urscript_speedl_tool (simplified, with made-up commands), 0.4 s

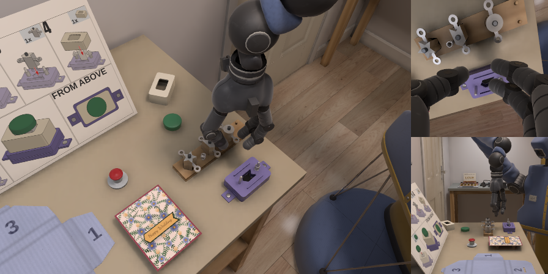R 92 565 407, 1 100 -4, 95 0 32, 27, tips 0 -26 176, 15 24 178, -15 24 178. Base. Camera 665, 5 81 59, 100 -6 0

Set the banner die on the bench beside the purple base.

speedl(in_tool([0.087, -0.072, 0.030, -0.02, 0.07, -0.49]), a=5)
rq_move(208)
set_thumb([0.000, 0.000, 0.000])
set_index([0.000, 0.000, 0.000])
set_middle([0.000, 0.000, 0.000])
set_base([0.000, 0.000, 0.000])
